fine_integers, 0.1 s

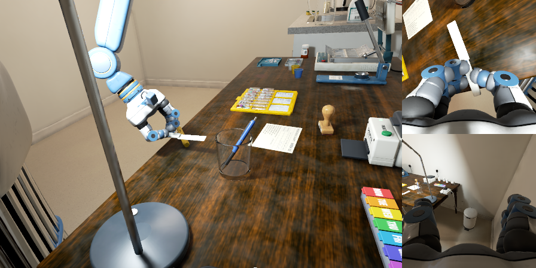R 440 -300 417, 45 89 -7, 89 -45 3, 115, tips 0 -72 116, 15 70 117, -15 70 117. L 50 506 68, 28 51 -81, 42 -83 -37, 1, tips 0 13 108, 15 -8 110, -16 -12 111. Camera 640 392 354, -84 29 -46, 37 93 -8
43957,-30043,41678,-16023,-10147,-15212,11460,0,-7163,11576,1529,7044,11744,-1529,7044,11744,5028,50598,6761,-25666,-4783,-5330,57,0,1283,10788,1532,-826,10987,-1610,-1242,11140

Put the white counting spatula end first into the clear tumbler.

43971,-30060,41666,-16023,-10148,-15214,11460,0,-7162,11576,1528,7044,11744,-1529,7044,11744,5168,50685,7590,-25689,-4273,-5366,31,0,1097,10643,1532,-821,10966,-1509,-848,10879
